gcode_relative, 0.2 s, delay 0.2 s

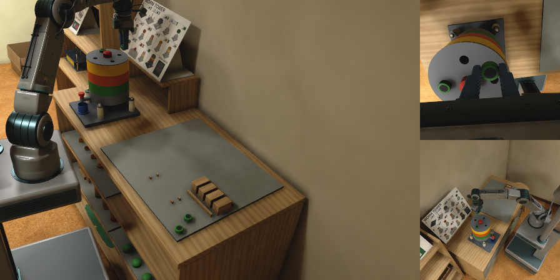R 493 388 337, 0 0 -100, 7 -100 0, 26. Camera 21 -1099 942, 45 69 -57, 87 -48 11

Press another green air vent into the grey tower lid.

G91 G1 X2.0 Y7.7 Z-17.8 A0.0 B0.0 C0.0 S14.1
